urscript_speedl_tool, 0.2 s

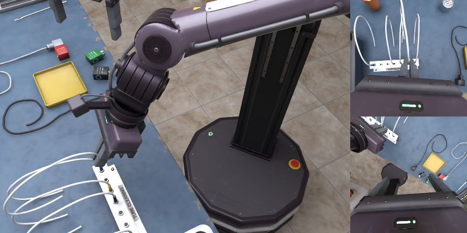R -161 417 544, 0 100 0, -91 0 42, 110. L -142 587 360, -44 88 -16, -34 0 94, 5. Camera 708, 0 79 62, 100 0 0

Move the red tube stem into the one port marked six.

speedl(in_tool([0.000, 0.000, 0.000, 0.00, 0.00, 0.00]), a=5) # right
rq_move(0) # right
speedl(in_tool([-0.050, -0.002, 0.094, 0.00, 0.00, 0.00]), a=5) # left
rq_move(255) # left
